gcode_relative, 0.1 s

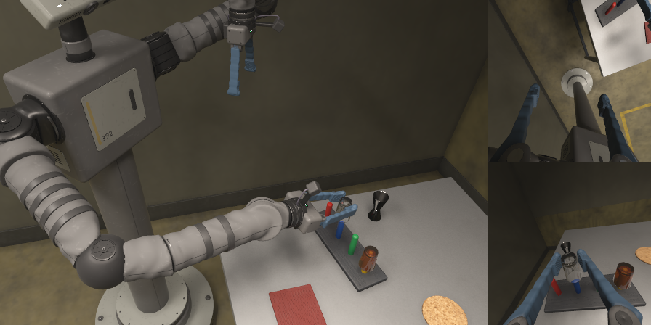R 690 161 1006, 51 82 -28, 84 -53 -4, 33. L 321 265 1203, 0 0 -100, 22 -98 0, 124. Camera 823 -534 1729, -40 64 -66, 85 53 0

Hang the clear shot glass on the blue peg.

T1 G91 G1 X-0.2 Y0.3 Z-10.0 A0.0 B0.0 C0.0 S0.0
